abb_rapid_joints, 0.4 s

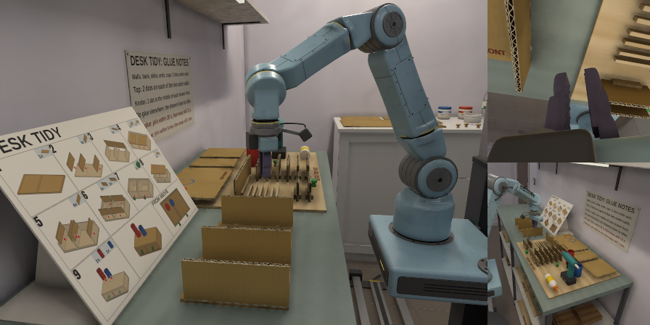R joints -12 19 19 101 -27 72 -11, 476 212 972, 0 0 -100, 42 -91 0, 15. Torso joints 404. Base. Camera 381 976 1205, 18 -95 -26, -98 -18 -3
MoveAbsJ [-12.2,19.2,19.0,100.7,-26.8,71.6,-11.4], vmax, fine, tool0;
g_MoveTo 15.0;
Set_torso [404.4];
Set_base [0.0,0.0,0.0];

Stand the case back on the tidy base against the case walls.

MoveAbsJ [-4.3,19.2,20.8,100.8,-27.7,71.8,-34.6], vmax, fine, tool0;
Set_base [0.0,0.3,0.0];
